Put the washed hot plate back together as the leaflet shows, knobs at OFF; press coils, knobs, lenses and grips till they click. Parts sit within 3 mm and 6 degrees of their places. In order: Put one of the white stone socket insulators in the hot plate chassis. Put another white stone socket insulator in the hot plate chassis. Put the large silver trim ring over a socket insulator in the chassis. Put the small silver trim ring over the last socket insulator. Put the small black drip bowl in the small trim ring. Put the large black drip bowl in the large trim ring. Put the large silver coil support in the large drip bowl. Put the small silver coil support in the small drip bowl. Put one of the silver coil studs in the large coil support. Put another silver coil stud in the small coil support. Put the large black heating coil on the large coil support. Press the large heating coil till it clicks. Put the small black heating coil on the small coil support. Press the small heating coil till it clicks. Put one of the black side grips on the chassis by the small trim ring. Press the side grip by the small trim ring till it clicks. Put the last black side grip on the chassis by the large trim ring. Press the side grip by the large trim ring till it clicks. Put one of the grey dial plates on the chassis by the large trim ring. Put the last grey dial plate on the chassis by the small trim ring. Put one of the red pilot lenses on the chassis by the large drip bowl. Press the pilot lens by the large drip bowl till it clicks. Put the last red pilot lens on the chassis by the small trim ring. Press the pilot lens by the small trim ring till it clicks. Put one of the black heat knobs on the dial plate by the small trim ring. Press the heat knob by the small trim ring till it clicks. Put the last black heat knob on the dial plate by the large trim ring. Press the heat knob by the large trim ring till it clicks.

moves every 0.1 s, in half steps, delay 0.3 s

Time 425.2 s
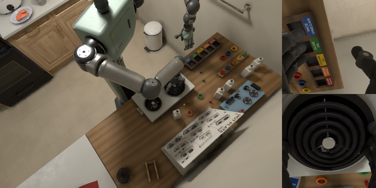C565 R522778385501600501579498561126t500425645i523566647m500572647r477566646e483673330 L545754458500600500466500594073t500546645i523455647m500455647r477455647e532657525

R498490499
hold
hold
hold
Rt500512504i500493502m500494502r500492502
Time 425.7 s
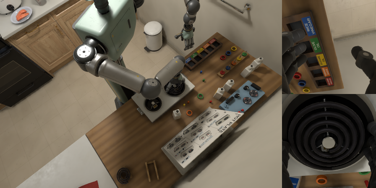C565 R522777385501600501579498561126t500426645i523566647m500572647r477566647e483673330 L545755458499600500466500594073t500546645i523455647m500455647r477455647e532657525

Rt500500499i500501500m500501500r500501500
Rt500499500
Rm500502499
Rt500498500i500502500m500502499r500502500
R496500499i500503500m500502499r500503500
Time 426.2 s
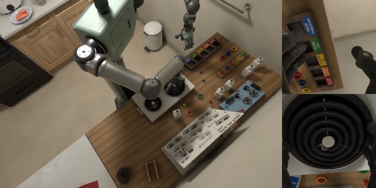C565 R522776385502600501579498561126t500426645i523565647m500572648r477565647e483672329 L545754458500600500466500594073t500546645i523455647m500455647r477455647e532657525

Rt500495498i500506500m500505497r500506500
Rt500492496i500512497m500509495r500512497
Rt500493496i500512496m500509495r500511496
Rt500497497i500508496m500505497
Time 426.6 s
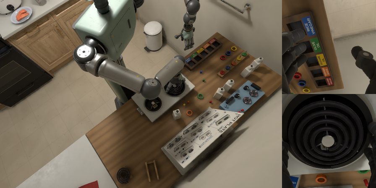C565 R522777384502600501579498561126t500423644i523569647m500574647r477569647e483672329 L545755458499600500466500594073t500546645i523455647m500455647r477455647e532657525

Rt500499499
Rm500499501
hold
hold
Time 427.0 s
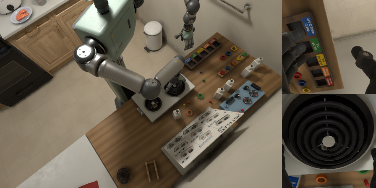C565 R522777384502600501579498561126t500417641i523580643m500582642r477580643e482672329 L545755458500600500466500594073t500546645i523455647m500455647r477455647e532657525

Rm500499500
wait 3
R497490500
R497476500
R498474499
R496486499
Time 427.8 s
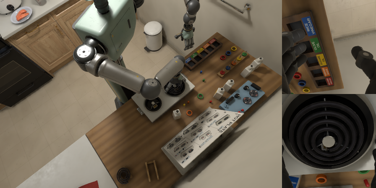C565 R522777384502600501579498561126t500416640i523581642m500581642r477581643e483672329 L545755458500600500466500594073t500546645i523455647m500455647r477455647e532657525

R496496499
hold
hold
R476480469t500505503i500496502m500497502r500495503
